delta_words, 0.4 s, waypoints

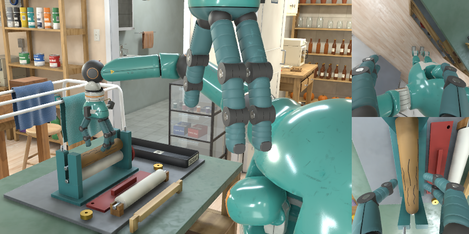R -248 407 1118, 0 100 0, 87 0 -49, 53, tips 0 -36 146, 12 35 147, -12 34 147. L 40 91 349, 0 100 0, -27 0 96, 126, tips 0 75 145, 12 -74 147, -12 -74 147. Base. Camera 1416, 0 27 96, 100 -1 0

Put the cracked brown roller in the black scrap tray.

R down 27 tipaway 0 open 1t500500500i500500500m500500500 L right 0 B500500500
